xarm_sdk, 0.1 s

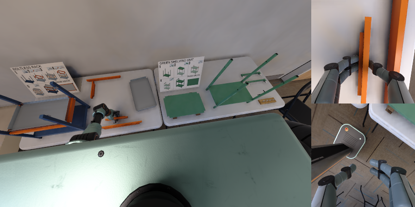R 124 -243 209, -3 7 -100, 59 -80 -7, 31, tips 0 -25 145, 12 23 146, -12 23 146. L 431 294 19, 0 -16 -99, -100 2 -1, 19, tips 0 19 145, 12 -18 147, -12 -17 147. Base. Camera 110 -9 930, 41 -6 -91, -15 -99 0
right.set_servo_cartesian([123.9, -243.2, 209.0, -175.9, -1.0, 36.2])
right.set_gripper_position(208)
right.move_thumb(0.0, -24.7, 145.0)
right.move_index(11.5, 23.3, 146.2)
right.move_middle(-11.5, 23.3, 146.2)
left.set_servo_cartesian([431.0, 294.5, 19.2, -179.6, -9.0, -91.0])
left.set_gripper_position(127)
left.move_thumb(0.0, 18.7, 145.3)
left.move_index(11.5, -17.6, 147.0)
left.move_middle(-11.5, -16.9, 146.9)
base.move(0.0, 0.0, 0.0)

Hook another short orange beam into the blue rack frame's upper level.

right.set_servo_cartesian([124.3, -243.0, 209.0, -175.9, -1.0, 36.2])
right.set_gripper_position(212)
right.move_thumb(0.0, -25.0, 145.1)
right.move_index(11.5, 24.0, 146.1)
right.move_middle(-11.5, 24.0, 146.1)
left.set_servo_cartesian([429.4, 293.8, 19.4, -180.0, -9.1, -91.0])
left.set_gripper_position(4)
left.move_thumb(0.0, -6.3, 134.3)
left.move_index(11.5, 0.4, 139.0)
left.move_middle(-11.5, -1.9, 139.9)
base.move(0.0, 0.1, 0.0)
